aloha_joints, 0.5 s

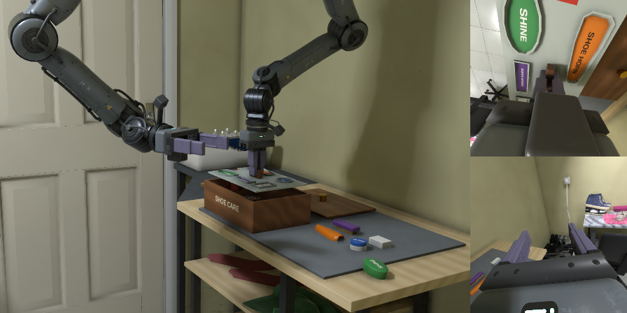R joints -17 40 -81 95 69 26 -151, 211 -130 302, 91 42 0, 42 -91 0, 76. L joints -23 47 -95 104 44 -50 -122, -119 199 146, 1 0 -100, -2 100 0, 13. Torso joints 772. Base. Camera 1313 -727 528, -84 50 -20, 51 86 2
[-0.394, 0.812, -1.663, 1.813, 0.774, -0.874, -2.125, 0.14, -0.289, 0.702, -1.421, 1.650, 1.204, 0.460, -2.634, 0.81, 0.772, 0.000, 0.000, 0.000]

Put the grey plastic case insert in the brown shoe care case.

[-0.390, 0.802, -1.658, 1.791, 0.749, -0.868, -2.114, 0.00, -0.289, 0.702, -1.421, 1.650, 1.203, 0.461, -2.634, 0.81, 0.772, 0.000, 0.000, 0.000]
